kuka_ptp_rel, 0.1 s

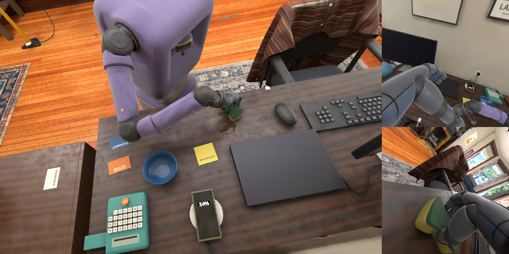R joints 65 43 -53 114 67 -59 -24, 548 -127 23, 30 7 -95, 22 97 14, 35, tips 16 13 106, 26 63 107, 7 63 107. L joints 112 25 -36 99 89 -90 84, 496 39 453, -20 -75 -64, -98 21 6, 83, tips 17 11 104, 26 -92 107, 7 -92 107. Torso joints 158. Camera 737 -581 713, -35 36 -87, 81 58 -9

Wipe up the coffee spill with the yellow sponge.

R: PTP_REL {A1 0.68, A2 -0.73, A3 0.06, A4 -2.73, A5 1.28, A6 0.20, A7 -2.21}
R: GRIP(19.8)
